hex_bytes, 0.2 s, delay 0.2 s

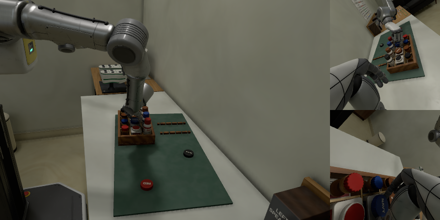R -113 545 1016, 25 91 34, -80 0 59, 27, tips 13 19 134, 16 77 136, 7 48 70, -11 46 61. L -210 425 1369, 0 100 0, -64 0 77, 60, tips 12 -13 134, 26 -89 136, 7 -89 135, -11 -44 71. Base. Camera 636, 3 43 90, 100 -7 0

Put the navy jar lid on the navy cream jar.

7F6807818939806AA3E1D8008008008008008008008008008008008008008008008008008006C5800800800800800800800800800800800800800800800
